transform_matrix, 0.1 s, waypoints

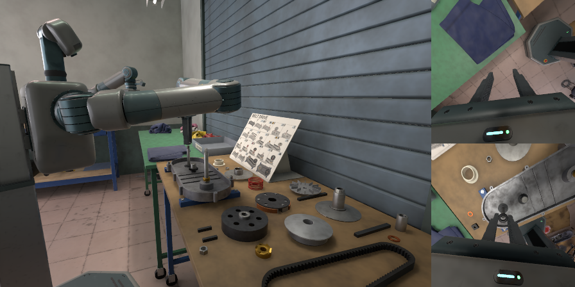R 529 -121 975, 0 0 -100, -86 -52 0, 26. L 487 379 1065, 0 0 -100, -80 -60 0, 56. Base. Camera -85 -962 1188, 67 71 -21, 73 -69 -1
right matrix: 0.516 -0.857 0.000 0.529 -0.857 -0.516 -0.003 -0.121 0.002 0.001 -1.000 0.975; gripper: 0.026
left matrix: 0.598 -0.802 0.001 0.487 -0.802 -0.598 0.002 0.379 -0.001 -0.002 -1.000 1.065; gripper: 0.056
base: 0.000 0.000 0.000

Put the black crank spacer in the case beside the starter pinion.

right matrix: 0.516 -0.857 0.001 0.529 -0.857 -0.516 -0.003 -0.121 0.004 0.001 -1.000 0.967; gripper: 0.000
base: 0.000 0.001 0.001
